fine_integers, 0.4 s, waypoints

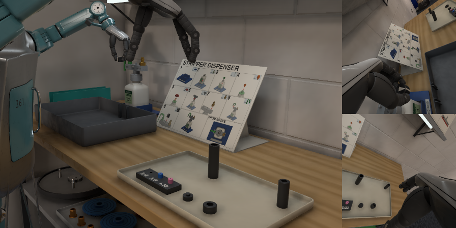R 502 -281 334, 0 0 -100, 100 0 0, 96, tips 15 -12 123, 21 106 124, 4 106 125. L 394 560 266, 1 0 -100, -91 42 -1, 20, tips 16 -28 124, 24 -63 125, 6 -63 125. Base. Camera 449 -960 381, 10 97 -23, 99 -11 1
50177,-28068,33394,-22211,-22212,-5,9600,1505,-1192,12311,2121,10563,12425,405,10616,12531,39399,56047,26557,-16927,26441,-97,1981,1644,-2846,12436,2377,-6329,12549,571,-6325,12484,0,0,0

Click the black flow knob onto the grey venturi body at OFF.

50161,-28079,33393,-22213,-22213,1,9600,1501,-1190,12311,2123,10560,12426,403,10614,12531,40923,60460,27414,-16859,25979,-920,524,1852,-4852,11826,2198,-5201,12190,615,-5663,12203,3,-3,0
